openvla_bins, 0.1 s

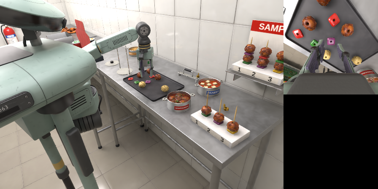R 30 -123 1101, 10 85 52, 96 6 -28, 38. Base. Camera 536, -10 -85 -52

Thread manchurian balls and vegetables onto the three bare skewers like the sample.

128 128 128 128 128 128 82 128 128 128
